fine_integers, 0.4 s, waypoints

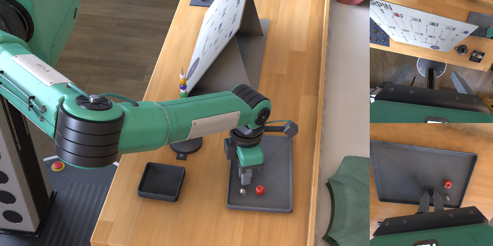R 605 -264 867, 1 0 -100, 33 -94 0, 12. L 420 80 1219, 0 0 -100, 0 -100 0, 110. Camera 652 -1160 1901, -14 70 -70, 99 16 -3
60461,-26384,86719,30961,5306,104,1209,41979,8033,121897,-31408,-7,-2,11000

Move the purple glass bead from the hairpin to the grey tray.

60454,-26374,86708,30911,5299,192,3389,41983,8036,121896,-31413,-8,-15,11000
